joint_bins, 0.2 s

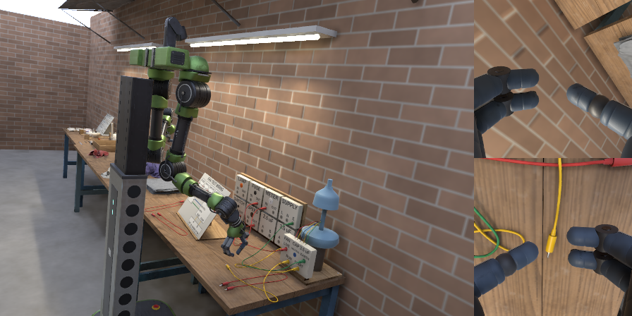R joints 66 -18 99 37 -69 93, 250 -470 83, -2 -12 -99, -99 -15 4, 25, tips 0 -22 129, 12 20 131, -12 20 131. L joints 59 -4 140 0 -105 -91, 360 504 420, 75 -1 -66, -48 69 -55, 24, tips 0 21 130, 12 -20 131, -12 -20 131. Torso joints 822. Base. Camera -603 -1693 808, 54 82 -19, 84 -52 13

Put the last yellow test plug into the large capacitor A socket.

135 133 114 137 129 156 51 128 128 128 128 128 128 128 128 128 128 128 128 128 128 128 48 128 128 128 128 128 128 128 128 128 128 128 128 128
